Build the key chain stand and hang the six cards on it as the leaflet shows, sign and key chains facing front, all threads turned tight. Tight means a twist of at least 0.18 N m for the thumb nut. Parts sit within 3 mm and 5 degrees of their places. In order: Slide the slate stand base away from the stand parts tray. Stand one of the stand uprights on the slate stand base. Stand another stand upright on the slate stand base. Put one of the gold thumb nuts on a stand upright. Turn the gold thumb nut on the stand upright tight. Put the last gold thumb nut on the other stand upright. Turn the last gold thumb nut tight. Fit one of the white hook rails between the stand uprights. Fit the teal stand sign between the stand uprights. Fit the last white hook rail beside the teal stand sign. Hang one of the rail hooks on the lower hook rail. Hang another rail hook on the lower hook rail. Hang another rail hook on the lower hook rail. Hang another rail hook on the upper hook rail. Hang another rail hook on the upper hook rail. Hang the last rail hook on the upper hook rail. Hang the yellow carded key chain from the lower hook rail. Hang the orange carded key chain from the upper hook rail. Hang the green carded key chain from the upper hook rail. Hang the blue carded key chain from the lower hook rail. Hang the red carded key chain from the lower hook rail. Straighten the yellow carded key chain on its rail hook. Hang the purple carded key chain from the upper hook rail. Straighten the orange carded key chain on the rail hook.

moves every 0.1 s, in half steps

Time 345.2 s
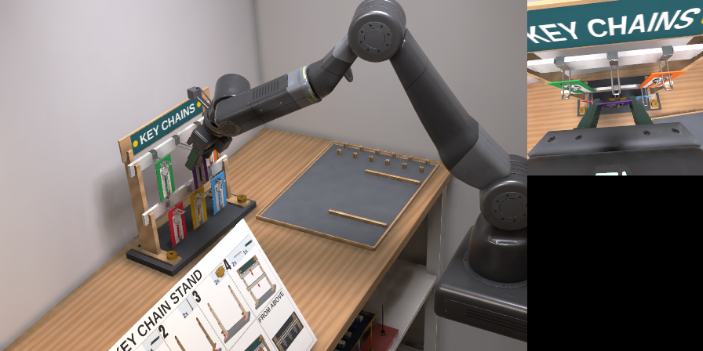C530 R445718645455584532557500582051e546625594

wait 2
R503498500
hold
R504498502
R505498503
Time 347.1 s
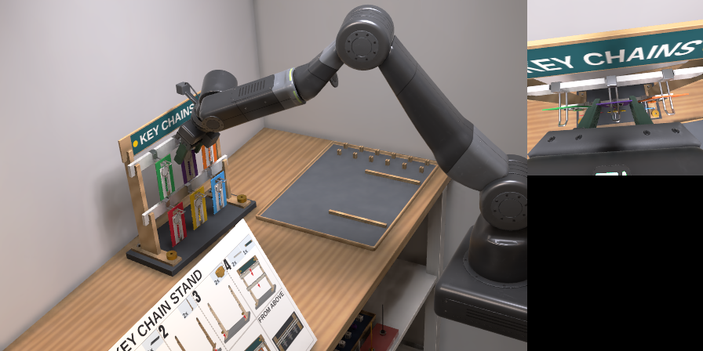C530 R438717651456583533560500580051e541630597

hold
hold
R502498499
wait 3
R503498500500500500512
hold
hold
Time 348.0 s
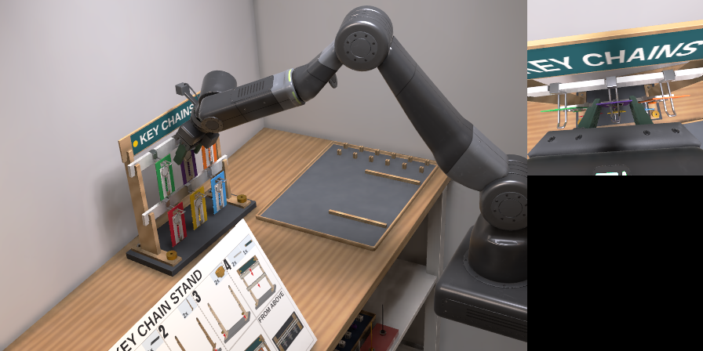C530 R438718652456583533560500580051e540630597

hold
hold
hold
hold
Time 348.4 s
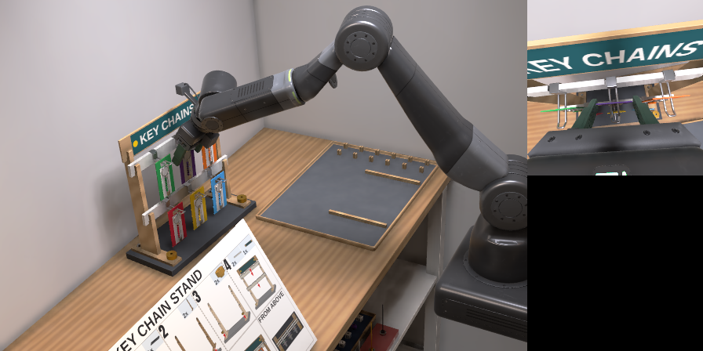C530 R438718652456583533560500580063e540630597

hold
R511498494
R521498488
R538496480
R548498480
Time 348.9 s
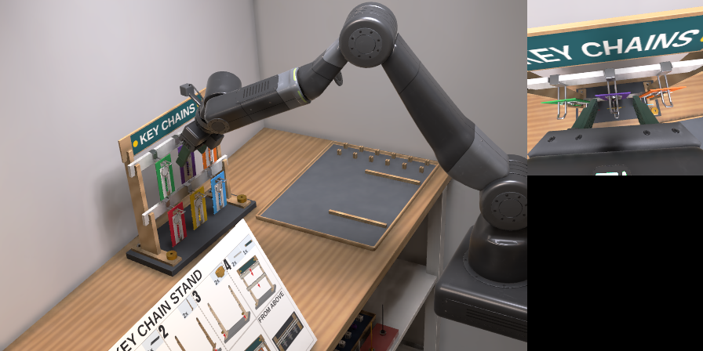C530 R442718649456583533560500580063e543627596

R554500504500500503500
R553502532500498503500
R550502557
R542502566501498502500
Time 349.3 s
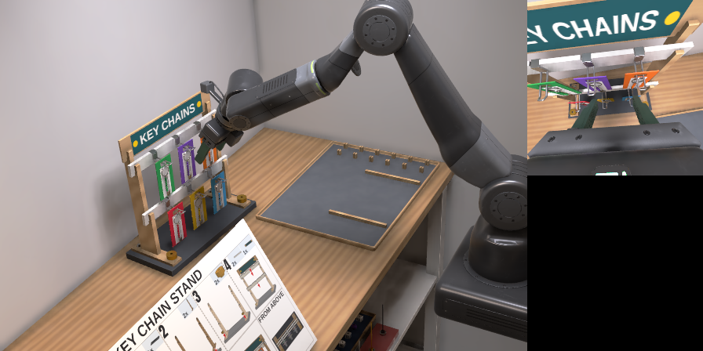C530 R451718653454583533559500581063e550623598

R524502560
R503500549
R483498536
R471498528
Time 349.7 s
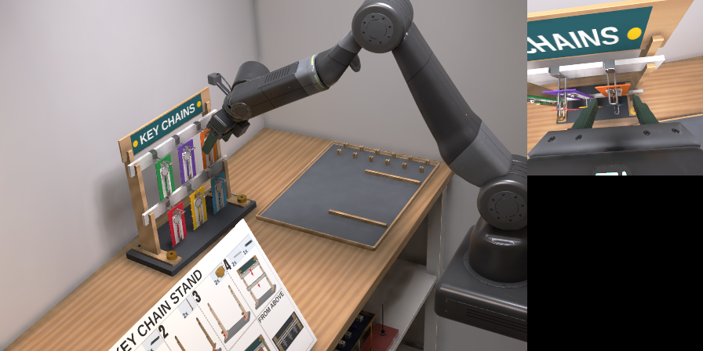C530 R454718665454582533558500581063e549625603

R474498518
R483498511
hold
R501498502
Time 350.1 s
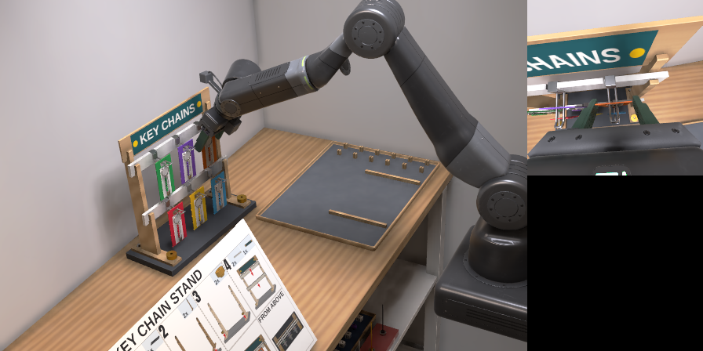C530 R450718668454582533558500581063e546628605

R502498499501498502460
R502498499501498502460
R502498499500500500460
hold
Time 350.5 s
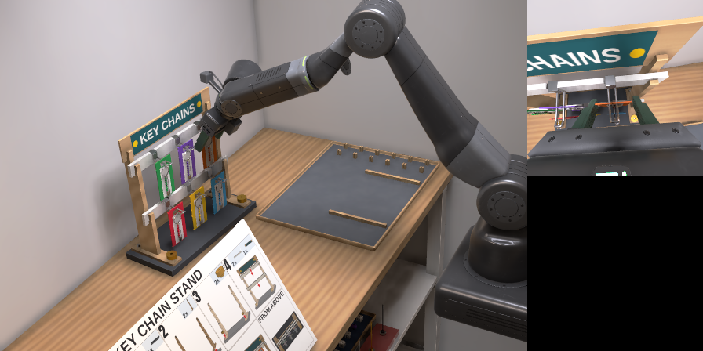C530 R450718668453582533558500582060e546627605

R502500499500500500460
R502498499500500500490
R503498500500500500490
R503498500500500500490
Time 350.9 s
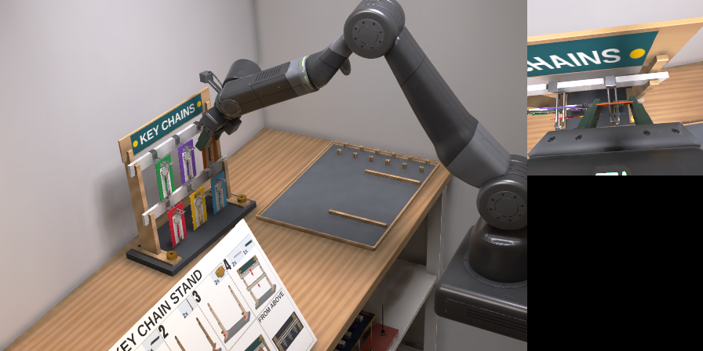C530 R449718668453582533558500581051e546627605

hold
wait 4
R502498499
R500498497
hold
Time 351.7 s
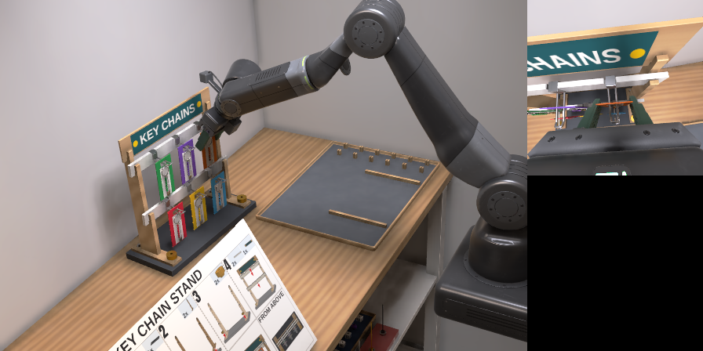C530 R449718668453582533558500581051e546627605

R499498498
R499498498499500498500
hold
hold
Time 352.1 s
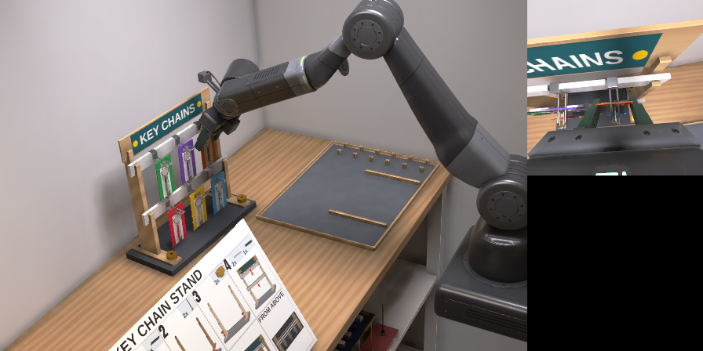C530 R449718668454583533558500581051e546628605

hold
R504500499500500500512
hold
R502498499
hold
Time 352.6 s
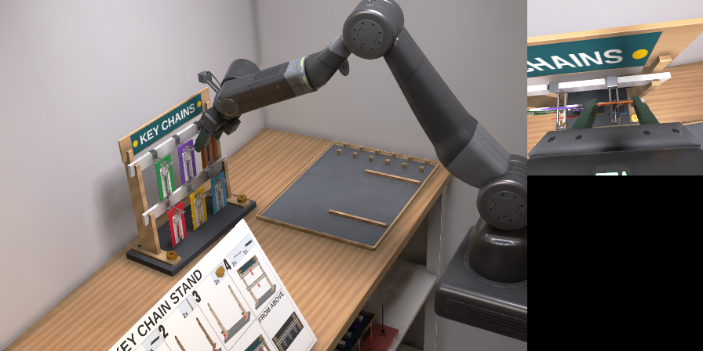C530 R449718668454583533558500581063e546628605

R502498499
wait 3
R511498494
R520498487
R536496474
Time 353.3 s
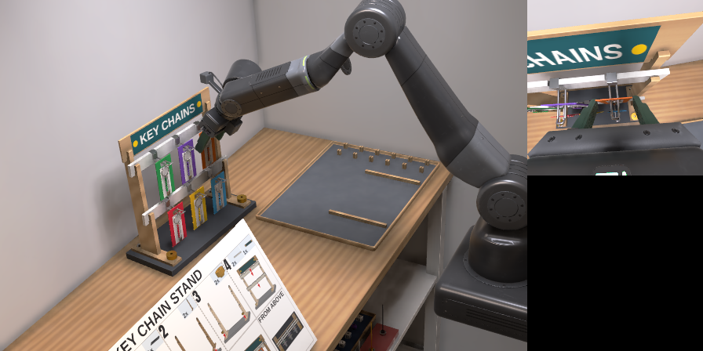C530 R450718667454583533558500581063e547627604

R550496466498500501517
R560488460
R563480458
R563476458
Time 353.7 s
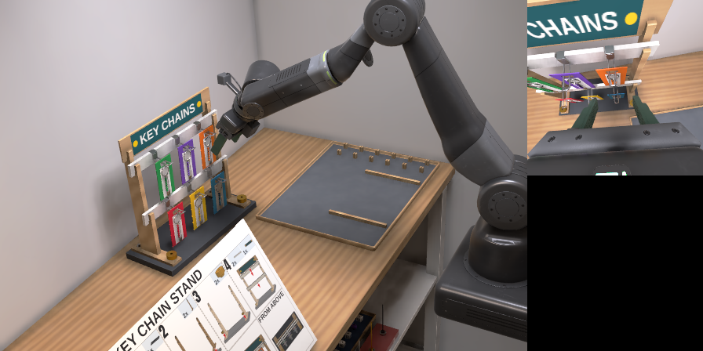C530 R462716659453582532558501581069e557619599

R560476460
R545480470
R528488481
R514496492
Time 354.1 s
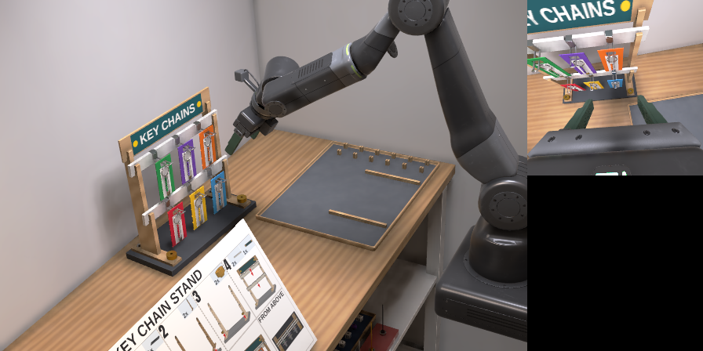C530 R471712653453582532558501581080e566614595

hold
hold
hold
hold
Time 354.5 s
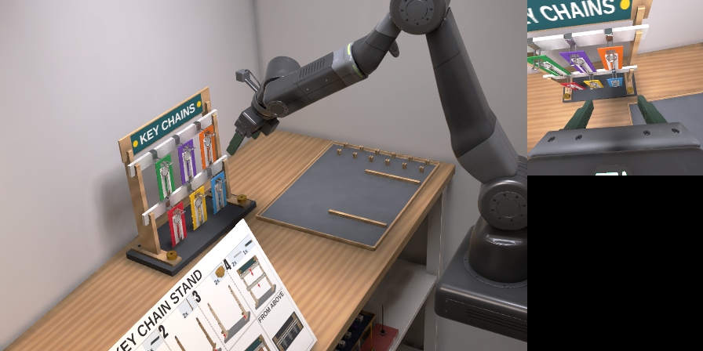C530 R472712652454583532558501581080e566613595

hold
hold
hold
hold
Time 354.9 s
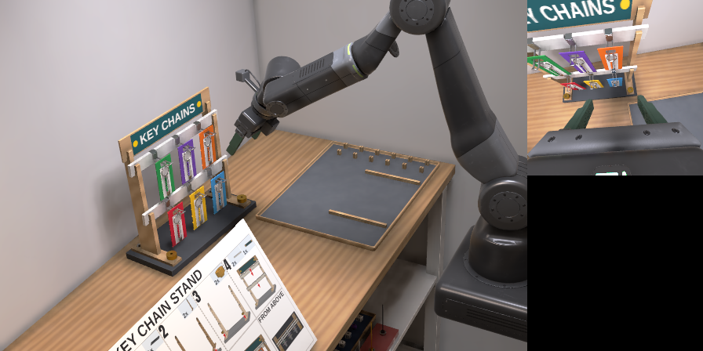C530 R472712652454583532558501581080e566613595

done
